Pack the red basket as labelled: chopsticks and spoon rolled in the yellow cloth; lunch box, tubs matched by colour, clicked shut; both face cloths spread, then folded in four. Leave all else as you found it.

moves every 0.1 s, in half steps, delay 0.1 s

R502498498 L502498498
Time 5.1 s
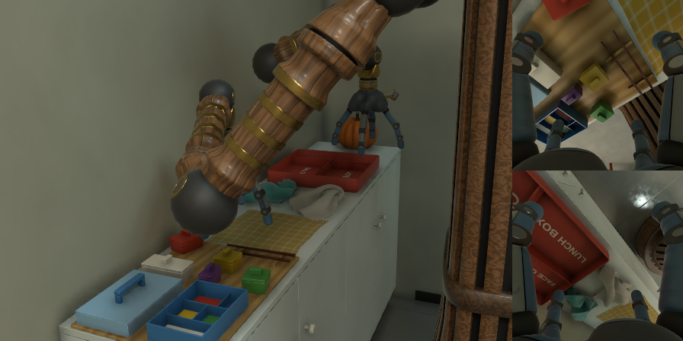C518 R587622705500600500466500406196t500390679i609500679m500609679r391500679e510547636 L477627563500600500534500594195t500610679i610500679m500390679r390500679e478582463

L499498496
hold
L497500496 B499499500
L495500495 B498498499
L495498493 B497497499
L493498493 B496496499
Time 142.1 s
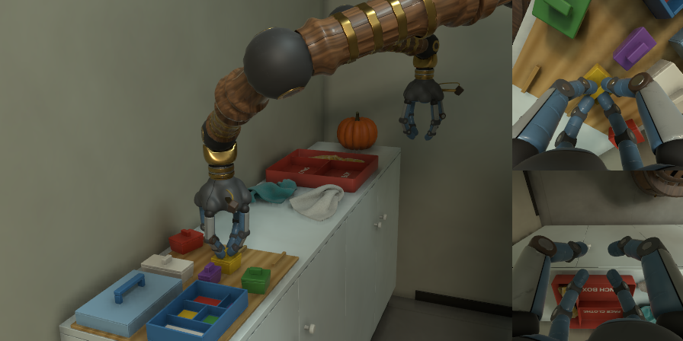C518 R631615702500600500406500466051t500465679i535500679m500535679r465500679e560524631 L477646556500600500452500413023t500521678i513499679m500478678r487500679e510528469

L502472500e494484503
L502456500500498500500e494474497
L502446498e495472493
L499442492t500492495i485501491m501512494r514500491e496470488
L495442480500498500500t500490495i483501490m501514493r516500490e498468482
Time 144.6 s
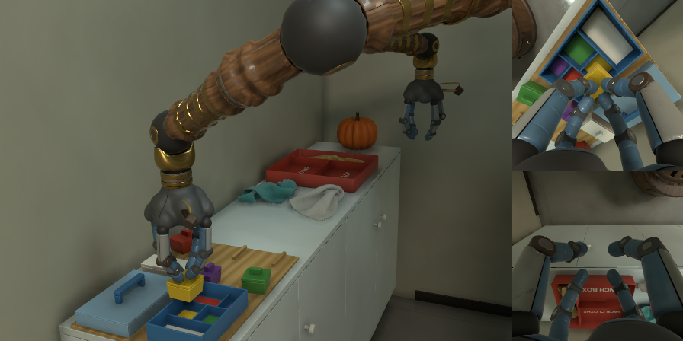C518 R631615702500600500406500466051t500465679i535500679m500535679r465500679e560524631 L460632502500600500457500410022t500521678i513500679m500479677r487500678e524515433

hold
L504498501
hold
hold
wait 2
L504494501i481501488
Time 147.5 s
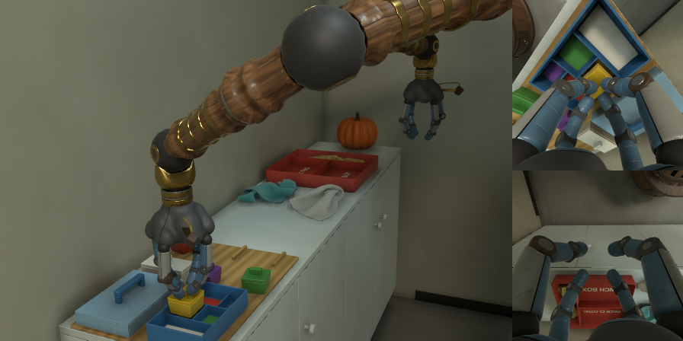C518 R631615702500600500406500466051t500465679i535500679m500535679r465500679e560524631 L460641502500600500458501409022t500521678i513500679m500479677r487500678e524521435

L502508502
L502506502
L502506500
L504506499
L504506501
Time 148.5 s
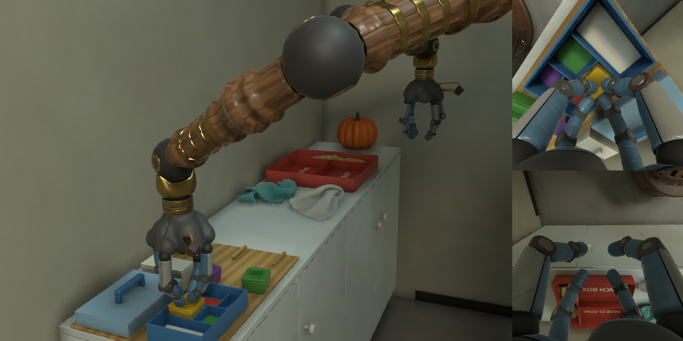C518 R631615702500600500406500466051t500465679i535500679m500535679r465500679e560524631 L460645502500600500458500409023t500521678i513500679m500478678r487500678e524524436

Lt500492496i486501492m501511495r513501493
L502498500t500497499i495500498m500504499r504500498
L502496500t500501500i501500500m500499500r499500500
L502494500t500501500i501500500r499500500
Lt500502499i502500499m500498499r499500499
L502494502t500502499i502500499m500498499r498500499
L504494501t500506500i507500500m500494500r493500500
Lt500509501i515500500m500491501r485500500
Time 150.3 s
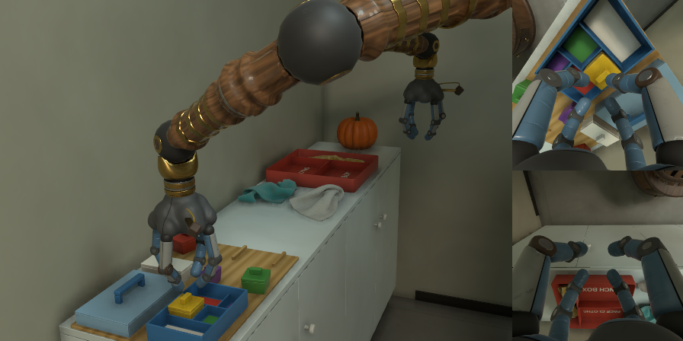C518 R631615702500600500406500466051t500465679i535500679m500535679r465500679e560524631 L462637509500600500458500409041t500530679i531500679m500469679r469500679e522519438

L516498562e477504539
L518498562
L516496560
L516498562
L516498560
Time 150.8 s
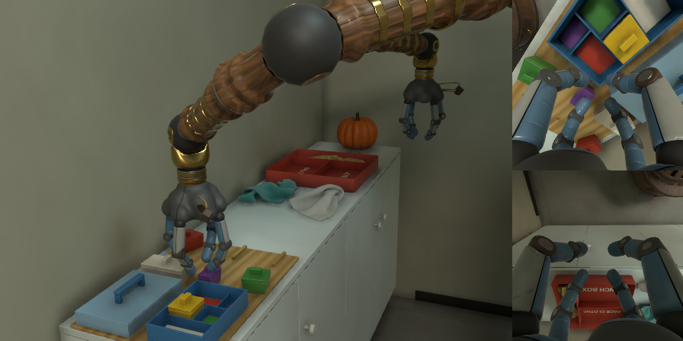C518 R631615702500600500406500466051t500465679i535500679m500535679r465500679e560524631 L466637525500600500458500409041t500530679i531500679m500469679r469500679e517520447

L516504558e480510547
L515514554
L511526535
L508534515
L504530503
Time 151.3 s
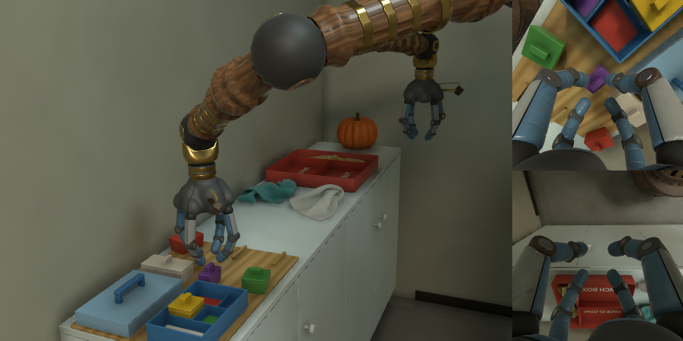C518 R631616702500600500406500466051t500465679i535500679m500535679r465500679e560524631 L469642538500600500458500409041t500530679i531500679m500469679r469500679e514525456

L502522500
L502510500
L502502500
hold
hold
hold
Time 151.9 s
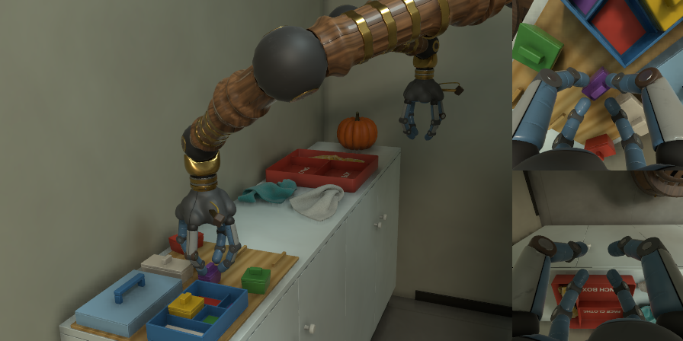C518 R631615702500600500406500466051t500465679i535500679m500535679r465500679e560524631 L469646538500600500458500409041t500530679i531500679m500469679r469500679e514527457

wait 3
L500496500
hold
L502498500
hold
Lt500497500i496500500m500503500r503500500
Lt500495500i494500500m500505500r505500500
Lt500495500i494500500m500505500r505500500
Lt500495500i494500500m500505500r505500500
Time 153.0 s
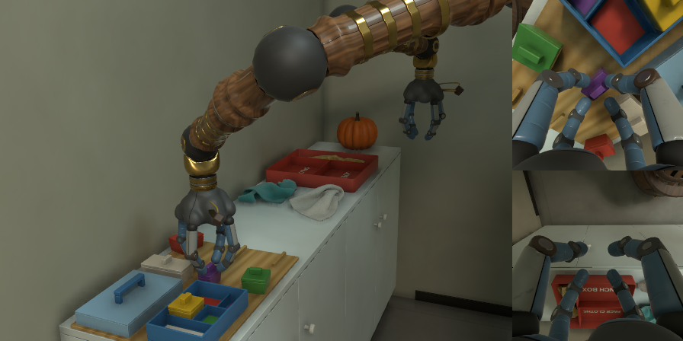C518 R631615702500600500406500466051t500465679i535500679m500535679r465500679e560524631 L468646538500600500458500409035t500527679i527500679m500472679r472500679e514527457

Lt500495500i494500500m500505500r505500500
Lt500495500i494500499m500505500r505500500
Lt500497500i493500499m500506500r506500500
Lt500501500i494500500m500501500r506500500
Li495500500r506500500
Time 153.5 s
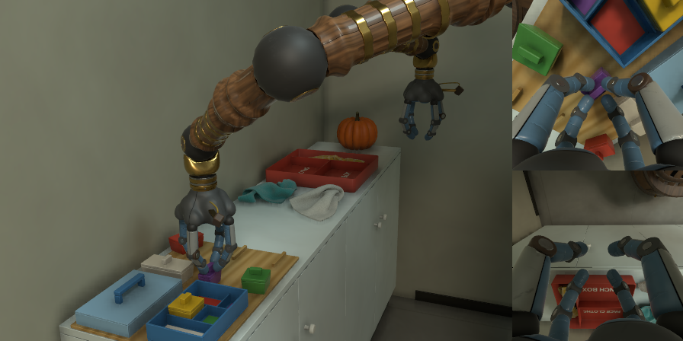C518 R631615702500600500406500466051t500465679i535500679m500535679r465500679e560524631 L468646538500600500458500409025t500522680i518500679m500478680r480500679e514527457

Lt500500499i495500500m500500499r506500500
Li494500499r506500499
Li499500499r506500499
Lt500497499i496500498m500504498r504500498
Lt500493497i489500494m500511495r510500494
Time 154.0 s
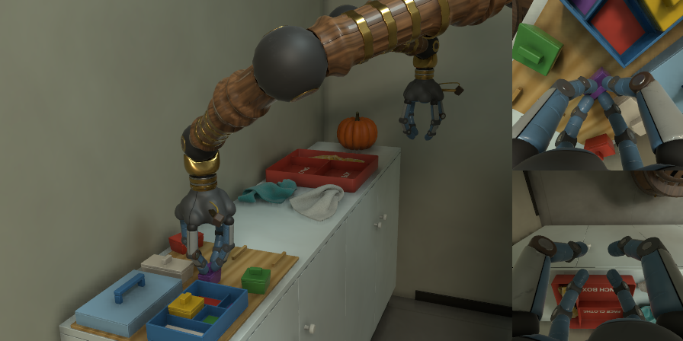C518 R631615702500600500406500466051t500465679i535500679m500535679r465500679e560524631 L469646538500600500458500409026t500523679i515500680m500477679r486500680e514527457

Lt500491496i485500492m500515493r513500492
hold
Lt500492496m501512494
hold
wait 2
L502484500
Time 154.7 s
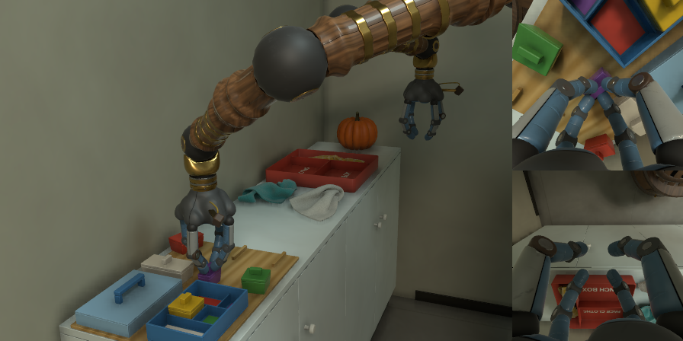C518 R631615702500600500406500466051t500465679i535500679m500535679r465500679e560524631 L469646538500600500458500409023t500522679i513500679m500479679r487500679e514527457

L502472500
L502458500e492474501
L504448501
L506440497
L509442491t500491495i485499491m501513493r513500492
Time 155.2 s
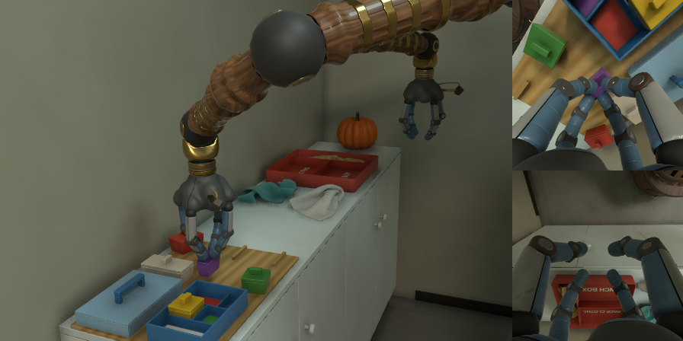C518 R631615702500600500406500466051t500465679i535500679m500535679r465500679e560524631 L469635538500600500458500409023t500522679i513500679m500479679r487500679e514520454

L514456472t500490494i484499490m501515492r515500491
L524476454t500489494i482500489m501516491r516500490e513476462
L529492444t500489494i481500489m501517491r517500490e519484457
L527496442
L529498442
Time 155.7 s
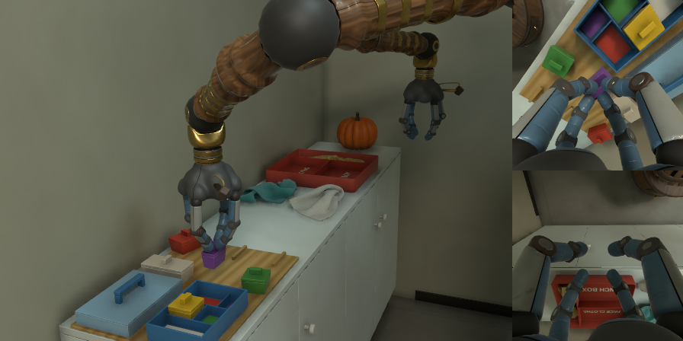C518 R631615702500600500406500466051t500465679i535500679m500535679r465500679e560524631 L474629526500600501458500409022t500521678i513500679m500479679r487500679e519514441

L531498444t500492496i487500492m501512494r512500493
L529498444
L527498444
L524502452e520492471
L521508463
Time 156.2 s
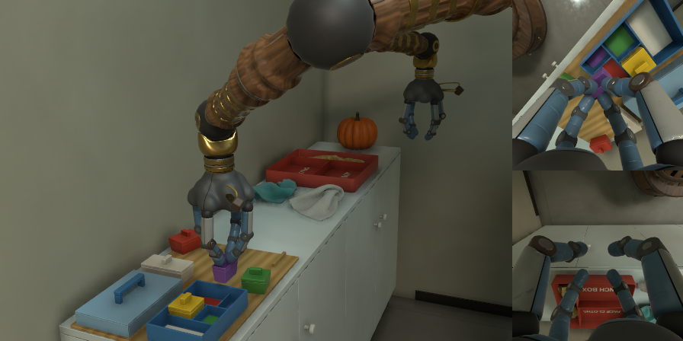C518 R631615702500600500406500466051t500465679i535500679m500535679r465500679e560524631 L481629511500600501458500409023t500521678i513500679m500479679r487500679e527512428

L514514480
L507518493
L502512500498500500500
hold
hold
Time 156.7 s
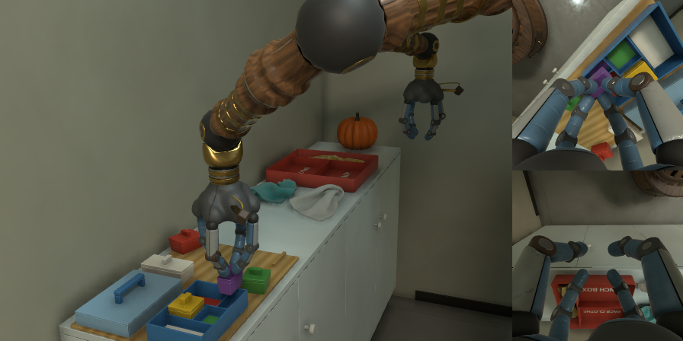C518 R631615702500600500406500466051t500465679i535500679m500535679r465500679e560524631 L482633508500600500458500409023t500521678i514500679m500479679r487500679e528514427

hold
hold
L504500501
L504504501
L504506501
L502506502
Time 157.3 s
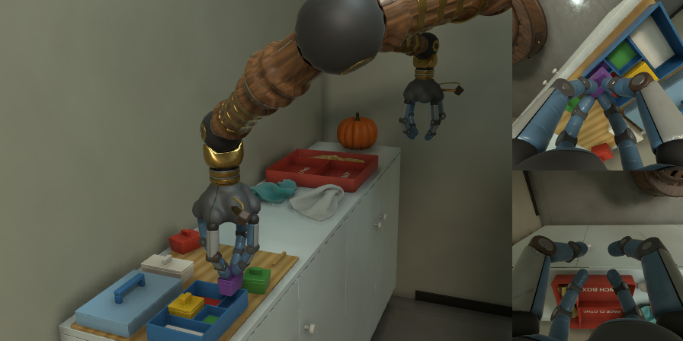C518 R631615702500600500406500466051t500465679i535500679m500535679r465500679e560524631 L483634508500600500458500409023t500521678i513500679m500479679r487500679e528514427

L504508501
L504508501
L504508501
L502508502
L502510502
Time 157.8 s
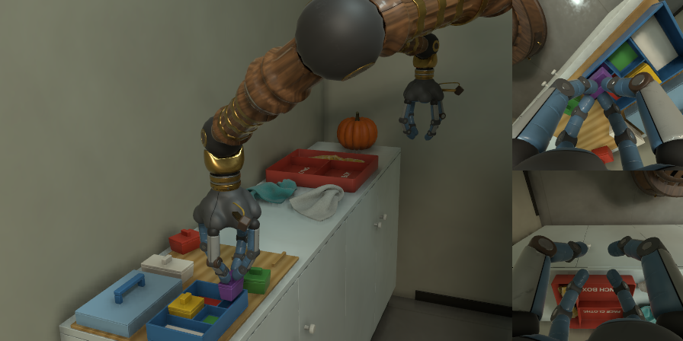C518 R631615702500600500406500466051t500465679i535500679m500535679r465500679e560524631 L483637508500600500458500409023t500521678i514500679m500479679r487500679e528516428

L502510502
L502508500
L502508500
L502508500
L502508502
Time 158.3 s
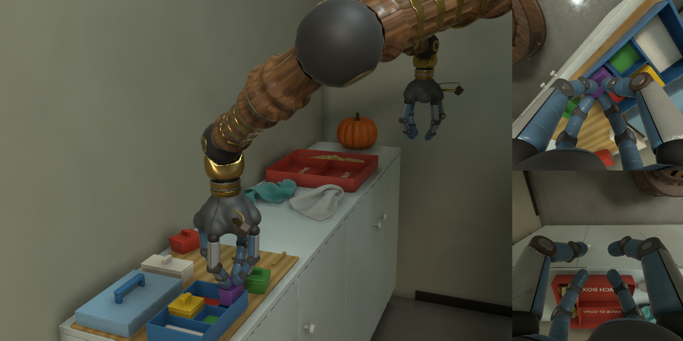C518 R631615702500600500406500466051t500465679i535500679m500535679r465500679e560524631 L483640508500600500458500409023t500521678i514500679m500479679r487500679e528519428

L504508501
L504510501
L502510500
L502508500
L502508500
